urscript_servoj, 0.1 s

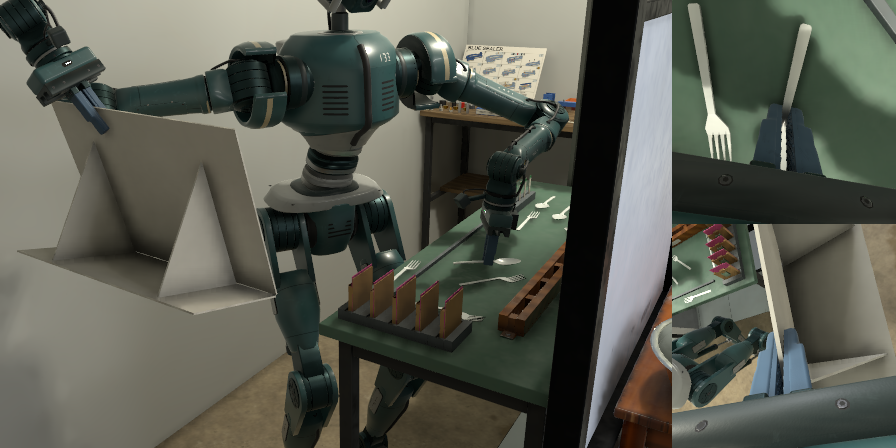R joints 118 107 -76 87 -64 115 -29, 259 -557 392, 37 46 -81, 48 -84 -26, 3. L joints 47 57 -74 120 65 -80 -59, 336 206 27, -5 -9 -99, -86 50 0, 7. Torso joints 406. Base. Camera 1429 -716 623, -84 42 -34, 45 89 -1
servoj([2.0583, 1.8701, -1.3191, 1.5130, -1.1170, 2.0126, -0.5133]) # right
rq_move(248) # right
servoj([0.8260, 0.9945, -1.2995, 2.0941, 1.1373, -1.3941, -1.0345]) # left
rq_move(240) # left
set_torso([0.406])
set_base([0.000, 0.000, 0.0000])

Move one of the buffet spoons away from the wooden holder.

servoj([2.0603, 1.8723, -1.3185, 1.5123, -1.1123, 2.0104, -0.5141]) # right
rq_move(255) # right
servoj([0.8100, 0.9871, -1.3091, 2.0716, 1.1201, -1.3739, -1.0481]) # left
rq_move(252) # left
set_base([0.000, 0.000, 0.0001])
